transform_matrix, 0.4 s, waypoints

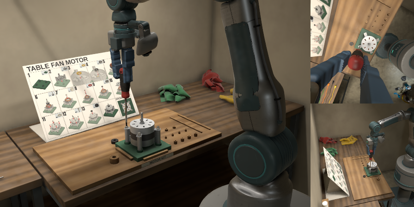R 503 97 268, 0 0 -100, -99 -17 0, 31. Base. Camera -441 611 579, 78 -51 -35, -56 -83 -2
matrix: 0.169 -0.986 0.002 0.503 -0.986 -0.169 0.000 0.097 0.000 -0.002 -1.000 0.268; gripper: 0.031
base: 0.000 0.000 0.000

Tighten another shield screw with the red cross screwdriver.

matrix: -0.731 -0.683 0.013 0.509 -0.682 0.731 0.015 0.111 -0.020 0.002 -1.000 0.268; gripper: 0.022
